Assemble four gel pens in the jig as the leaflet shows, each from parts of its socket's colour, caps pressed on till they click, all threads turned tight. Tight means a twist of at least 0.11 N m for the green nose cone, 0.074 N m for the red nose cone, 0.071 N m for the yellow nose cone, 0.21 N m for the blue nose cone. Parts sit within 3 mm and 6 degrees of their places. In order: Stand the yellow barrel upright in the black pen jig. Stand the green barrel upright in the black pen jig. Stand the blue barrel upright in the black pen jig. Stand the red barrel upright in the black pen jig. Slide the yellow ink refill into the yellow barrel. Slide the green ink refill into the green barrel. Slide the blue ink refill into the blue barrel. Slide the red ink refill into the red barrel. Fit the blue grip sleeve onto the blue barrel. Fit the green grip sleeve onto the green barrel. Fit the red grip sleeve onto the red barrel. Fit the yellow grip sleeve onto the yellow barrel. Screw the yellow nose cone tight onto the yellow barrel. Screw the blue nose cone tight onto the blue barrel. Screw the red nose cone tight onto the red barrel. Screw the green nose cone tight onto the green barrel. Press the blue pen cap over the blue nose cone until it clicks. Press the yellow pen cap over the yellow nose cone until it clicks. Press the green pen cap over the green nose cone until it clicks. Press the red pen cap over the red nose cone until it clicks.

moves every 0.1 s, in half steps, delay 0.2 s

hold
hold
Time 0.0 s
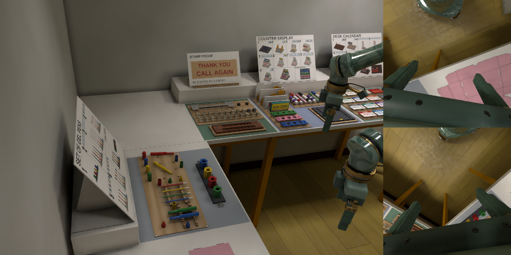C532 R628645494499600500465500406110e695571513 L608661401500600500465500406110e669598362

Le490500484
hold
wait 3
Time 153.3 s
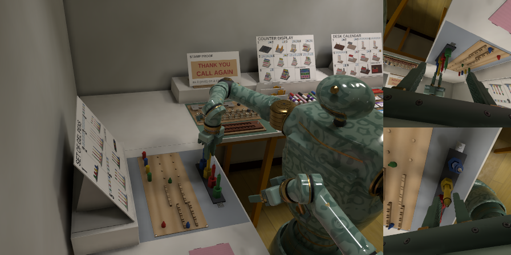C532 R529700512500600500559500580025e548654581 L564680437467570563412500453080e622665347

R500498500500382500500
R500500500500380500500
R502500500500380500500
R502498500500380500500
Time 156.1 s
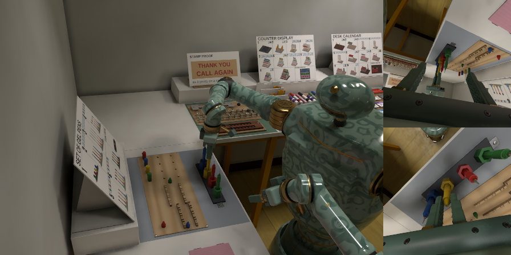C532 R529700512500600500467500405015e548653581 L564680437467570563412500453080e622665347

R502498500500620502500
R500500500500620502500
R500500500500618500500
R500500500500618500500
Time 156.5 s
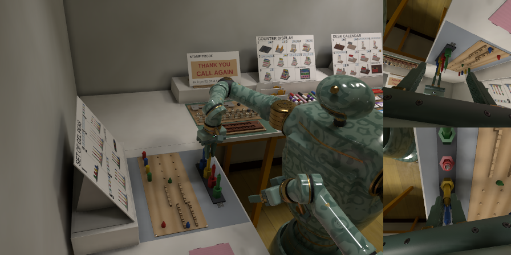C532 R529700512500600500407500464015e548653581 L564680437467570563412500453080e622665347

R500500500500620502500
R502500500500620502500
R502500500500620502500
R500498500500618500500e499494504
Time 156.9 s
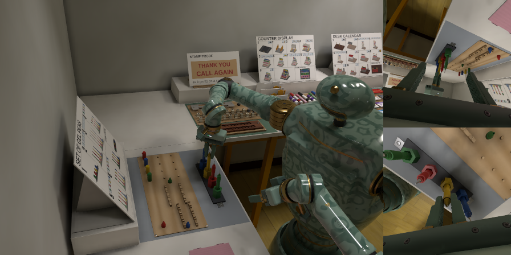C532 R529700512500600500412499547015e548653581 L564680437467570563412500453080e622665347

R500498500500618500500
R500498500500618500500
R502500500500620500500
R502500500500620500500
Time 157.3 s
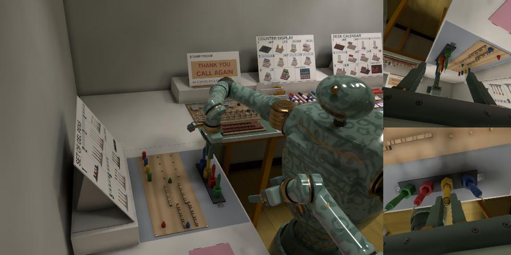C532 R529700512500600500478500598015e548653581 L564680437467570563412500453080e622665347

R502500500500620500500
R500500500500618500500
R500500500500618500500
R500500500500620500500
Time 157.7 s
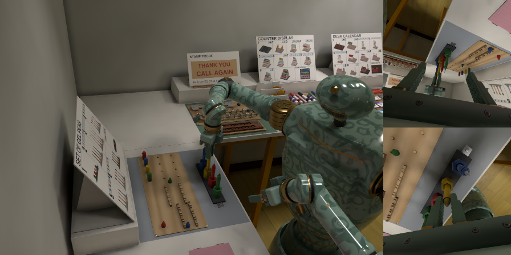C532 R529700512500600500560500580016e549653581 L564680437467570563412500453080e622665347

R502500500500620500500
R502500500500620500500
R502500500500616500500
R500500500500596500500
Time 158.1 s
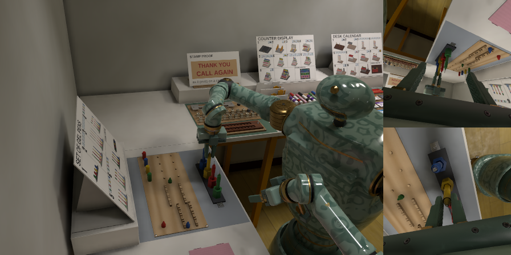C532 R529700512500600500600500507016e548654581 L564680437467570563412500453080e622665347

R500500500500568500500
R500500500500538500500
hold
hold
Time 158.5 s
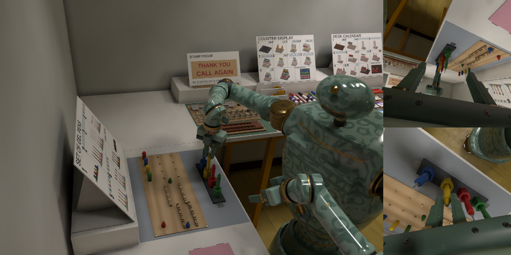C532 R529700512500600500585501448016e548655581 L564680437467570563412500453080e622665347

hold
R502500502500480500500
R502500502500462500500
R502500500500470500500
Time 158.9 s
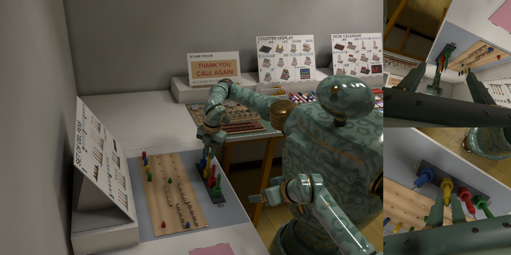C532 R529700512500600500585500447015e548655581 L564680437467570563412500453080e622665347

R502500500500488500510
hold
hold
hold
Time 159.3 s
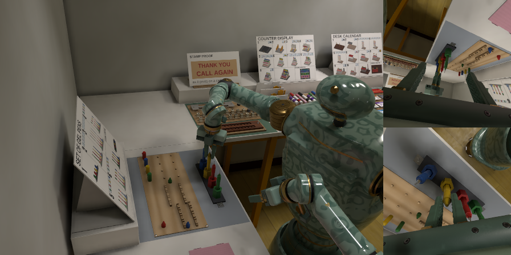C532 R529700512500600500593500462026e548655581 L564680437467570563412500453080e622665347

R500496500
R500484500e498492500
R500468498e496486499
R499452494500494502500
R496448483500486500500
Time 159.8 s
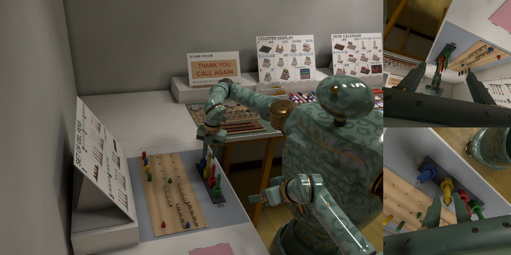C532 R529699512500600500593500462025e548654581 L564680437467570563412500453080e622665347

R488464458500464500500
R480488432500442500500
R473510411500424500500
R469520400500414500500
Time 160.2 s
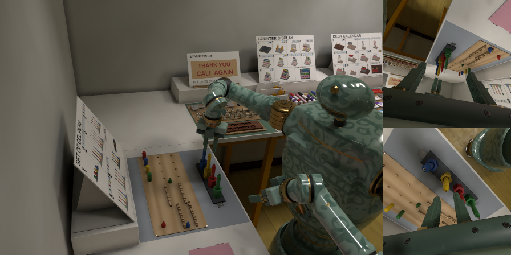C532 R528690508499600500597501474025e543652576 L564680437467570563412500453080e622665347

R467524394500410502500
R469524394500410502500
R467524394498408502500
R467526394498408502500
